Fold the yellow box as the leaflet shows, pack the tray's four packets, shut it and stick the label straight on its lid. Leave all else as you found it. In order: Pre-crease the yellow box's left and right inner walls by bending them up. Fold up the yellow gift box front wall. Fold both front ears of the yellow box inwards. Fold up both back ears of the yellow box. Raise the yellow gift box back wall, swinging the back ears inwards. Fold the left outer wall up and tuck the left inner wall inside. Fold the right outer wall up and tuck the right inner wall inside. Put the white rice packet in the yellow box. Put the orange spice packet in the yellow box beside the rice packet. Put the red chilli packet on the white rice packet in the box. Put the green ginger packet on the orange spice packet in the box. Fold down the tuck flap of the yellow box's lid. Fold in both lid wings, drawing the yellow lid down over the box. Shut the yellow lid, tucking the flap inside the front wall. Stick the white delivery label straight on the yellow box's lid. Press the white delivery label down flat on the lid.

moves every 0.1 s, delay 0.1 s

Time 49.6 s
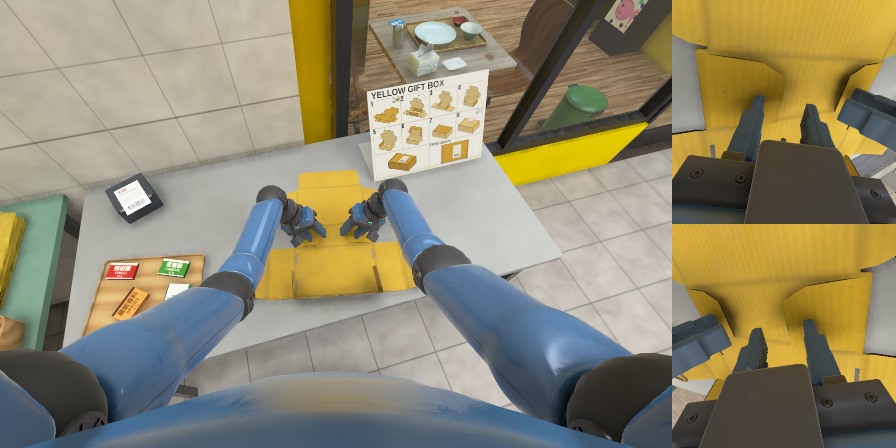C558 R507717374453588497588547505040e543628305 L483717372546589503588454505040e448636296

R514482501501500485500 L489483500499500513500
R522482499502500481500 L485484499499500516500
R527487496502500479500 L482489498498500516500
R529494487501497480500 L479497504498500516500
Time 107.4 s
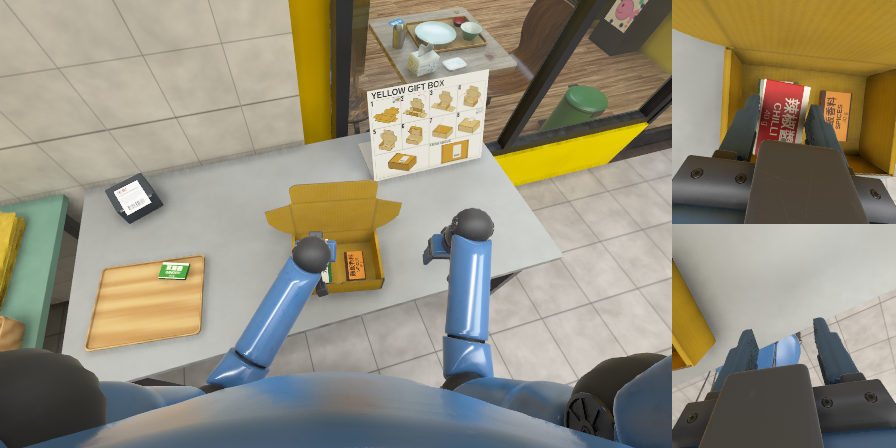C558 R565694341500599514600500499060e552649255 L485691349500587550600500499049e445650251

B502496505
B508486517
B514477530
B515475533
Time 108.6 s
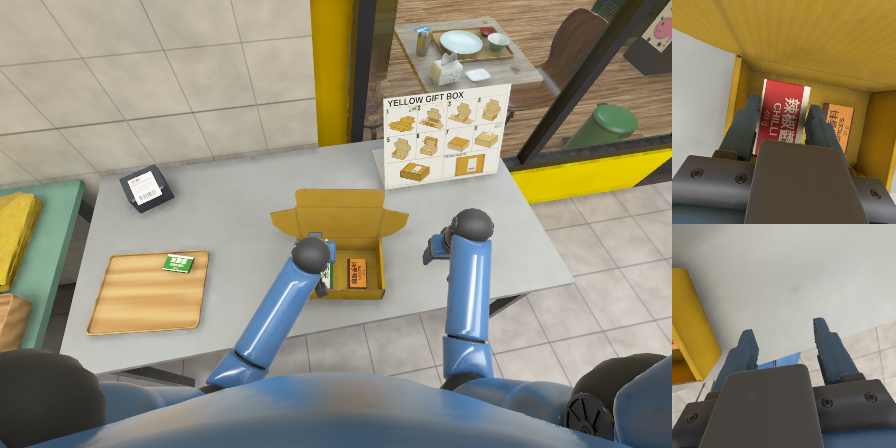C558 R566694341500599514600500499060e553649256 L486691349501586550600500499049e446650251

hold
hold
hold
L498519497
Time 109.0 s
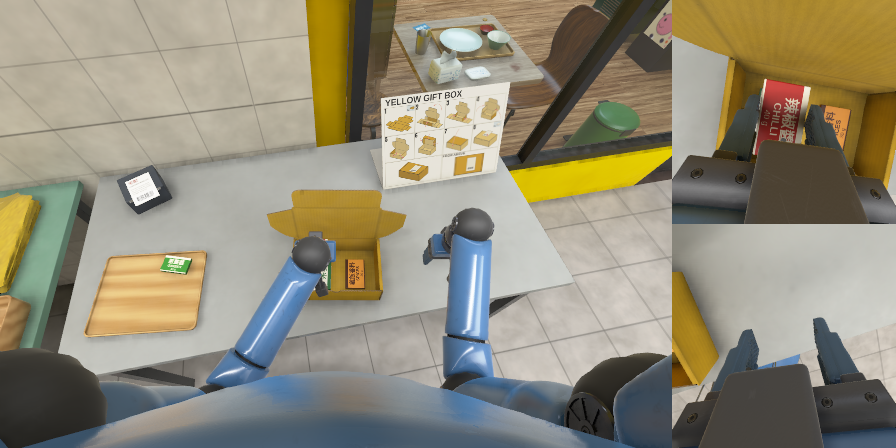C558 R565694341500599514600500499060e552649255 L485691349500587550600500499049e444650251

L498540496
L499546498
L501541500
L500530499
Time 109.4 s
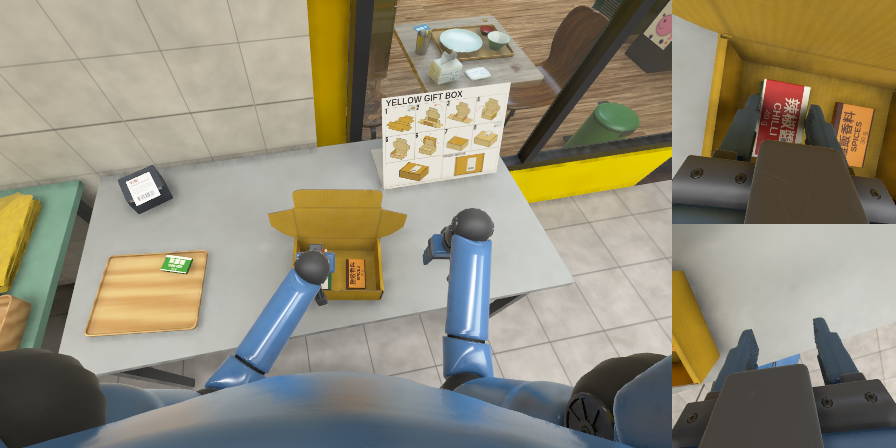C558 R565694341500599514600500499060e552649255 L484708348500587550600500499049e444650249

L500518499500501499514
L500507499
L500501499500500500500
L500500500
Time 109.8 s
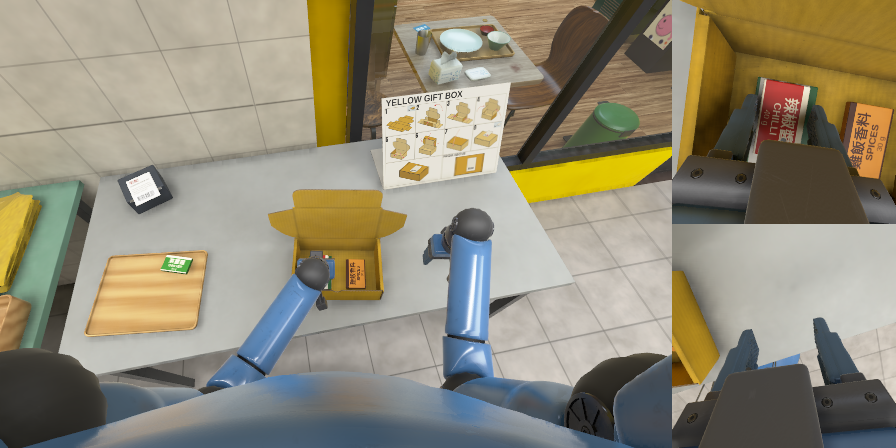C558 R565694341500599514600500499060e552649255 L485715348501587550600499498062e444650250

hold
hold
hold
L499478498
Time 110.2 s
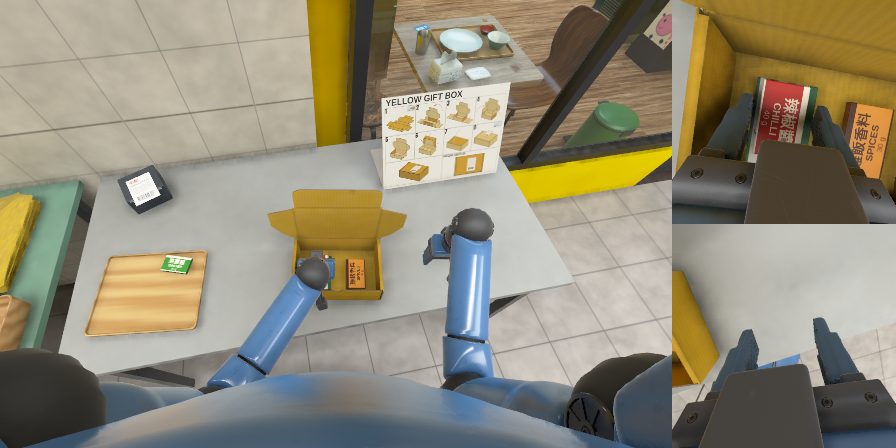C558 R565694341500599514600500499060e552649255 L485715348501587550600500499063e444650250

L498457496500500500531
L494454496499500500500
L485460497498501500500
L469477499496501501500
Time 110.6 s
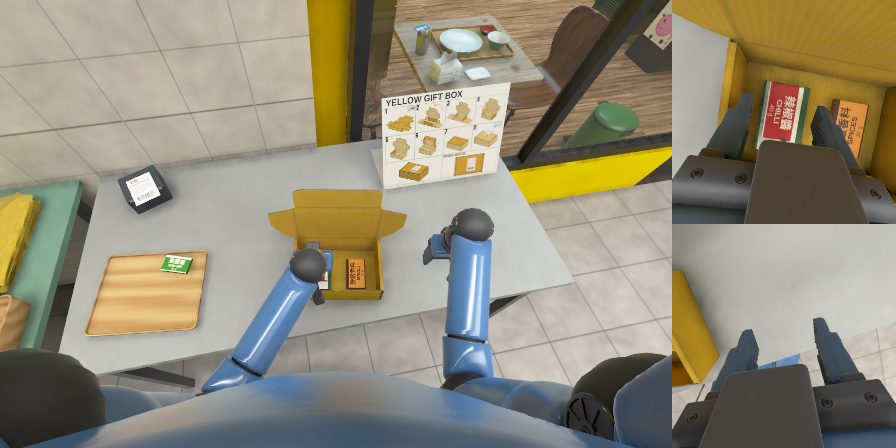C558 R565694341500599514600500499060e552649255 L482698346501587549600499498063e443650248

L454496501494501501500
L448504502493502501500
L448505502492502501500
L448505502492502501500
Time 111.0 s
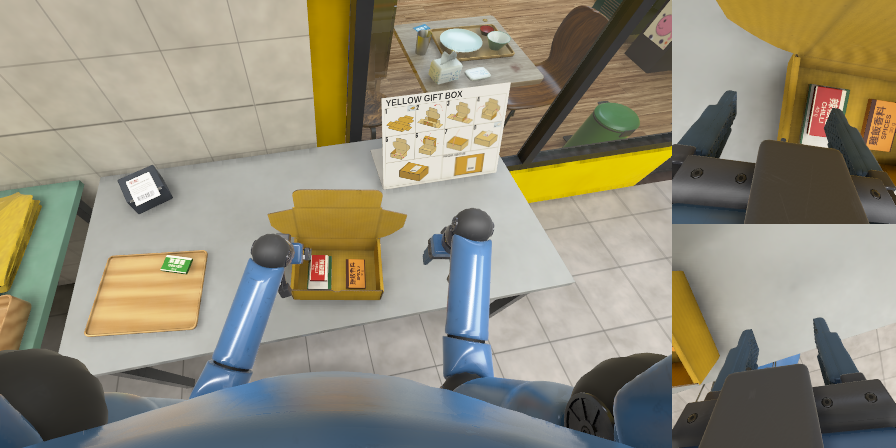C558 R565694341500599514600500499060e552649255 L463696347502591541600500495094e442650245

L448504501493501501500
L448504501493501501500
L448505502493502501500
L448505502493502501500
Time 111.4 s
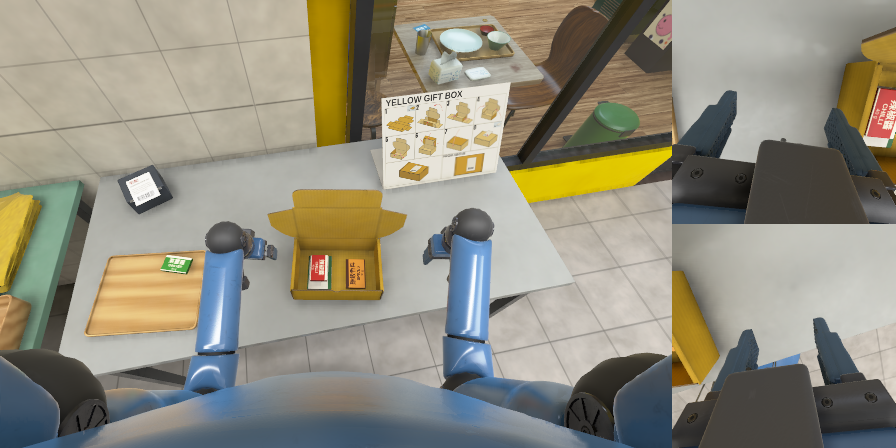C558 R565694341500599514600500499060e552649255 L439698348502595530600500493094e443650249

L448504502493501502500
L448504502492501502500
L448505501492502501500
L448505501493502501500
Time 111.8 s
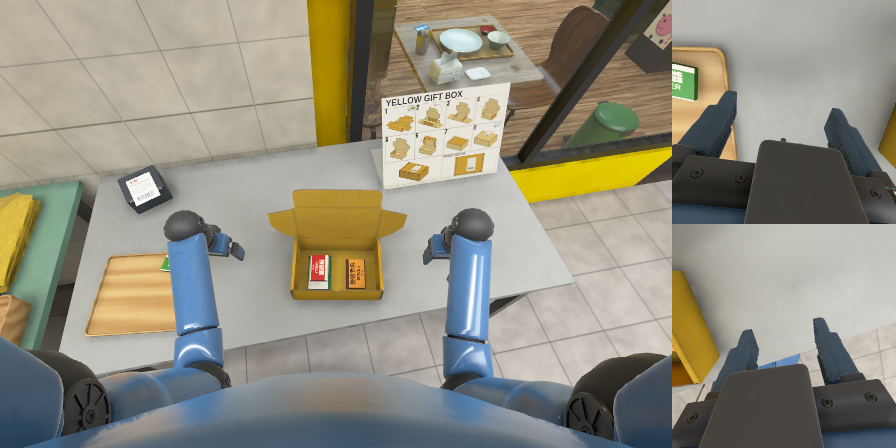C558 R565694341500599514600500499060e552649255 L416700349502598519599500490094e439649259

L448504502493502501500
L448504502493502501500
L448504502493501502500
L448504501492501502500
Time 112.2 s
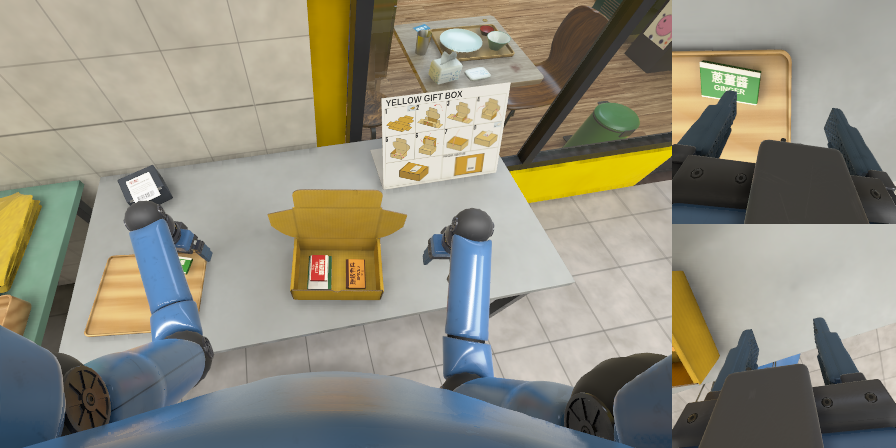C558 R565694341500599514600500499060e552649255 L393702349502600508599499486094e430646272

L452503501493502501500
L471502501496501501500
hold
hold
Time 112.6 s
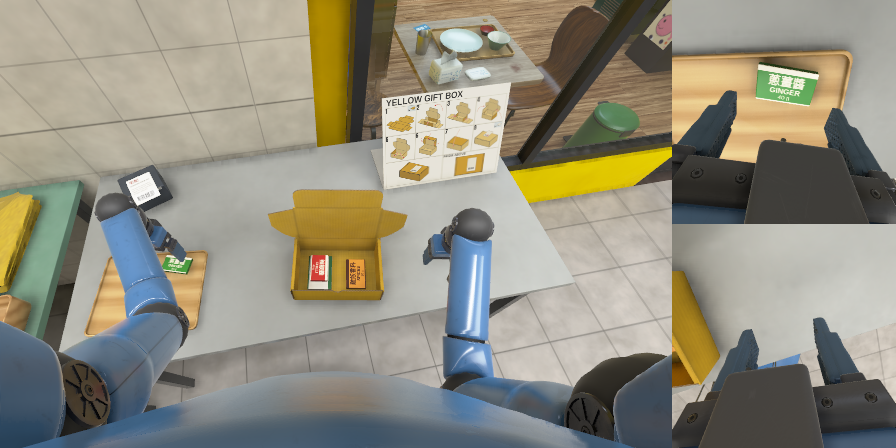C558 R566694341500599514600500499060e552649255 L376704350501600500599499485094e420639283

hold
hold
hold
hold
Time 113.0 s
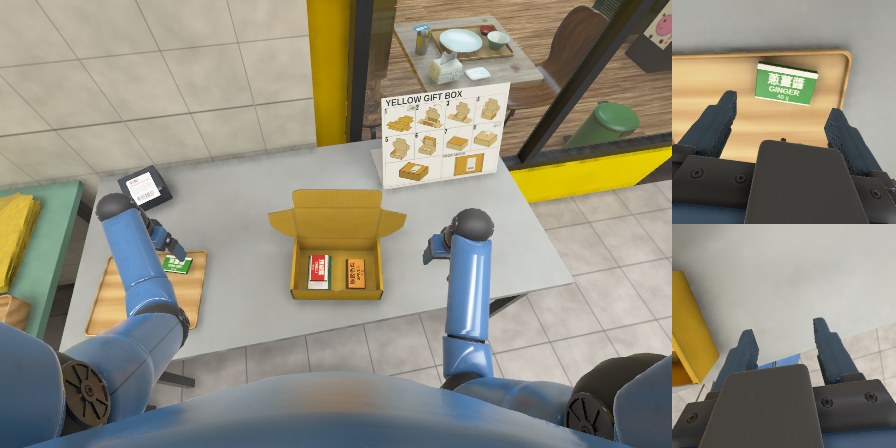C558 R565694341500599514600500499060e552649255 L376704350500600500599500485094e420640283

L500500501
hold
hold
hold
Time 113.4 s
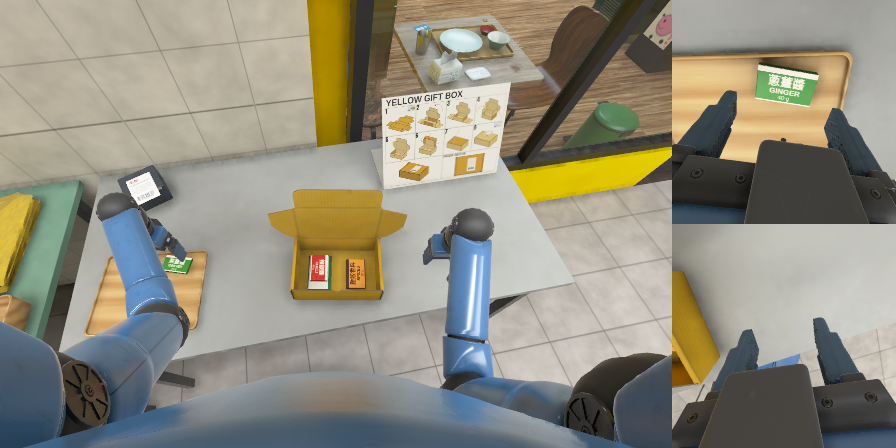C558 R565694341500599514600500499060e552649255 L377704350500600500599500485094e420639283

L502517498
L502533496
L501534497
L500528499
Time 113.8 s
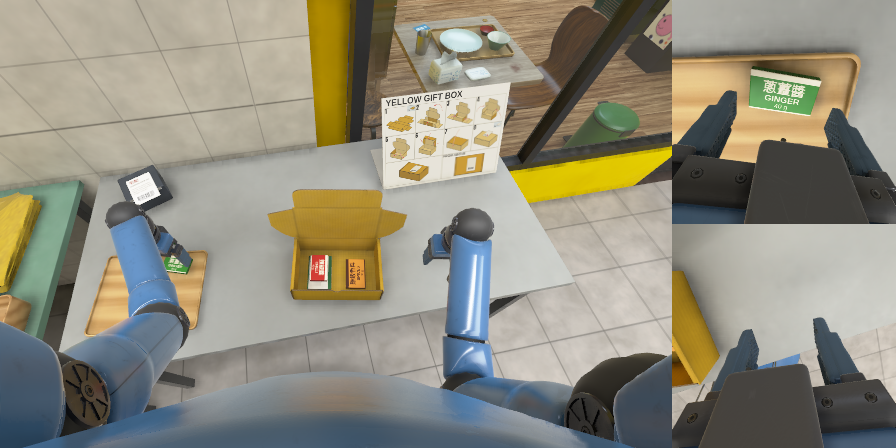C558 R565694341500599514600500499060e552649255 L377713349500600500599500485094e420639283

L500520500
L500513500
L500506500
hold
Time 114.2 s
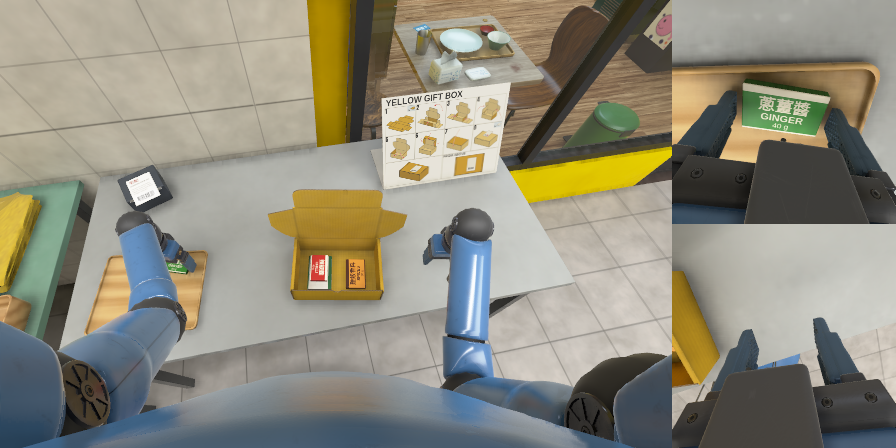C558 R565694341500599514600500499060e552649255 L377721349500600500599500485094e418638285

hold
L501500500500500500497
hold
hold
L500499499
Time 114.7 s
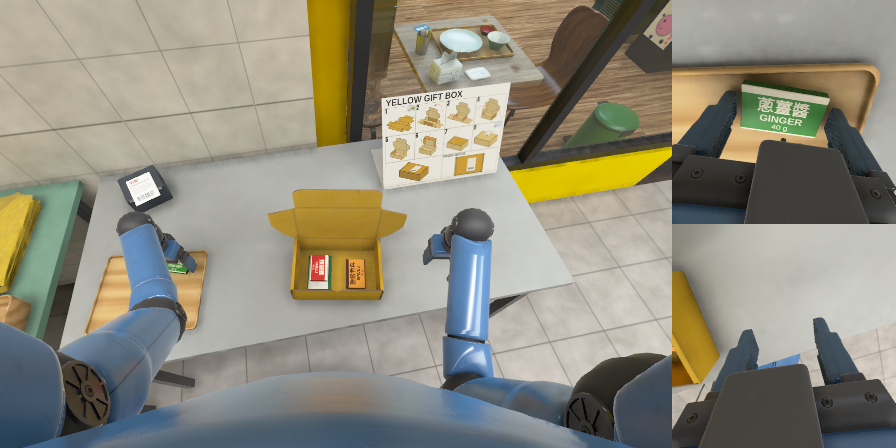C558 R565694341500599514600500499060e552649255 L377721349500600500599500485094e419638285

hold
L500500500500500500497
hold
L500499500500500500497
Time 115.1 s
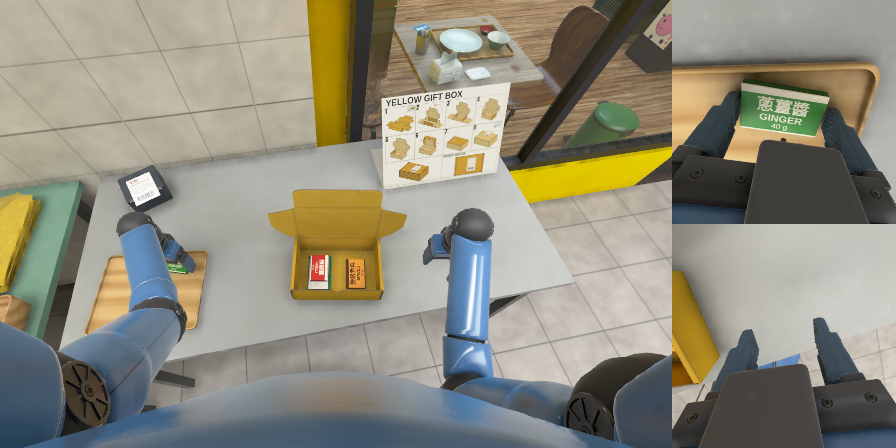C558 R565694341500599514600500499060e552649255 L377721349500600500599500485088e419638285

hold
L500500500500500500497
hold
L500500500500500500497
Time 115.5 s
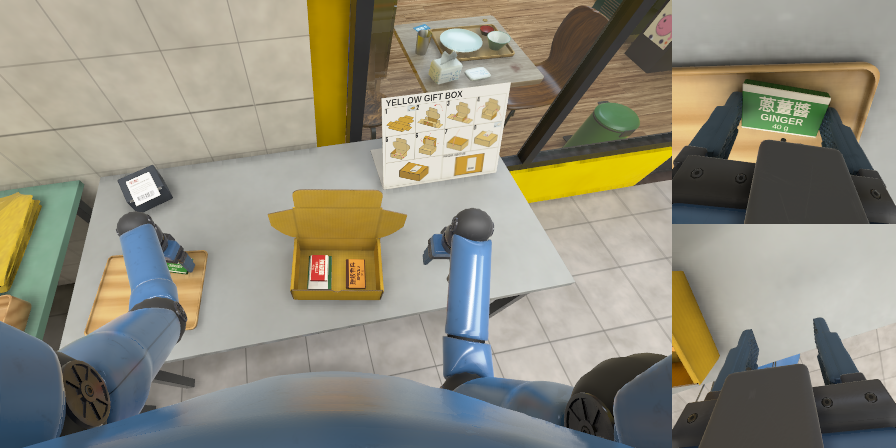C558 R565694341500599514600500499060e552649255 L377721349500600500599500485082e419638285

hold
L500500499500500500497
hold
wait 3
L500485500
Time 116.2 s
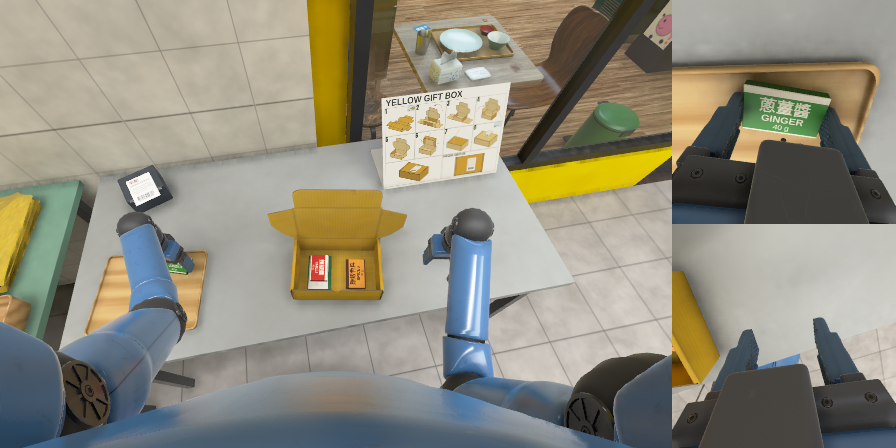C558 R565694341500599514600500499060e552649255 L377721349500600500599500485079e419638285

L503472500
L515470500
L530475498500499500500
L541480498
